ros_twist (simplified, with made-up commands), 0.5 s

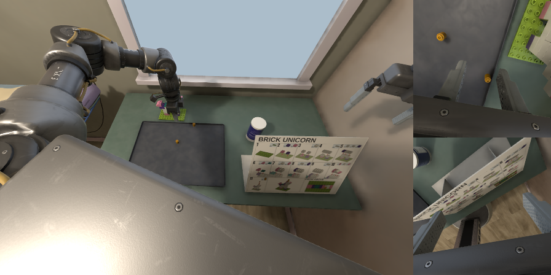R 543 -286 427, 0 0 -100, 0 -100 0, 110. L 523 367 136, 0 1 -100, 94 34 0, 44. Head 23 58. Camera 113 27 743, 48 20 -85, 39 -92 0

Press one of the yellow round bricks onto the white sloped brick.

right_twist: {linear: {x: 0.000, y: 0.000, z: 0.000}, angular: {x: 0.00, y: 0.00, z: 0.00}}
right_gripper: {position: 0.110}
left_twist: {linear: {x: -0.146, y: -0.044, z: -0.130}, angular: {x: 0.00, y: -0.01, z: 0.03}}
left_gripper: {position: 0.044}
head: {pan: 0.00, tilt: 0.00}
